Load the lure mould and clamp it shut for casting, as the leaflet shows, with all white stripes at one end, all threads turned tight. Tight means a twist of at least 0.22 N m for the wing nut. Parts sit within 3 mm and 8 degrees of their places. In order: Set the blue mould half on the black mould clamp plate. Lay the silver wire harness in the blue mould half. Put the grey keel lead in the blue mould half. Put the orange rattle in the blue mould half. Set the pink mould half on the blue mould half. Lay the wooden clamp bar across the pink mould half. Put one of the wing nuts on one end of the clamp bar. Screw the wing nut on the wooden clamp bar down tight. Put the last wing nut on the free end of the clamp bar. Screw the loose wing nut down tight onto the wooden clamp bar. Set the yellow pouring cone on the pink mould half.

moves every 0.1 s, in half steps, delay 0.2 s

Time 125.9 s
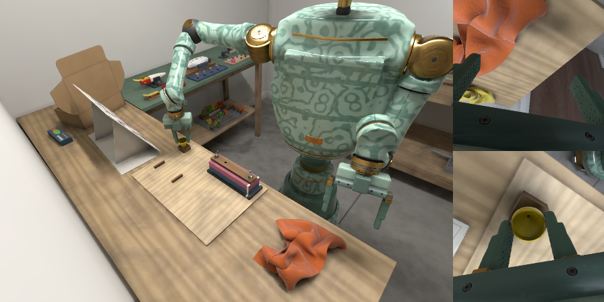C538 R439654467500600500600500500039e461557522 L567635348480591463588499452110e612636406

R510438493e517490522
R526442475
R546454457
R562464442
R570466433
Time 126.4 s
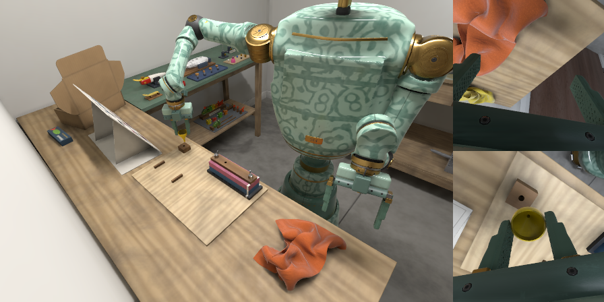C538 R443641464500600500600500500039e464555526 L567635348480591463588499452110e612636406

R573466430
R573468430
R573472430
R575476429
R575482429
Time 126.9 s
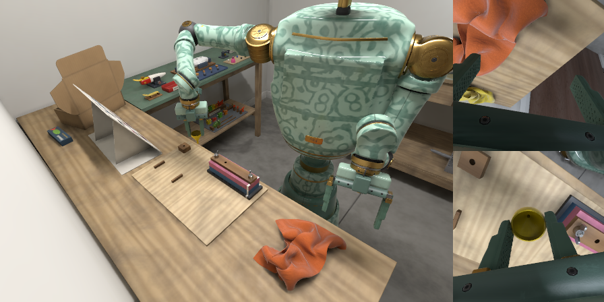C538 R461632446500600500600500500039e458559517 L567635348481591463588499452110e612636406

R575490429
R573496430e474540399
R566500436e482528399
R551508453e491524423
R537516470
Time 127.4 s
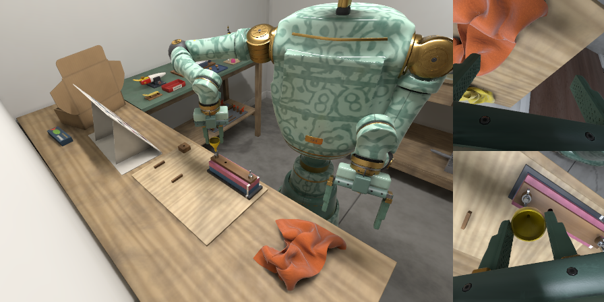C538 R480629427500600500600500500039e449569495 L567635348481591463588499452110e612636406

R520520484
R510520491
R503512497500498500500
hold
R501500502
